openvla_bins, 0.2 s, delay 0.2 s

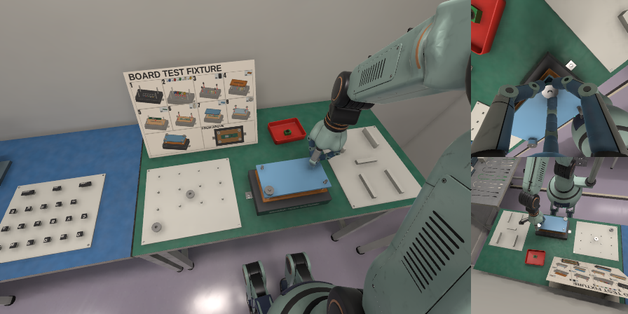R 252 2 639, 0 57 82, 34 78 -53, 19, tips 0 -16 145, 17 3 145, -14 14 146. Base. Head -10 56. Camera 643, 0 -56 -83

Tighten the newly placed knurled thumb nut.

128 128 128 128 125 124 38 127 118 131 141 131 133 117 138 133 128 128 128 128 128
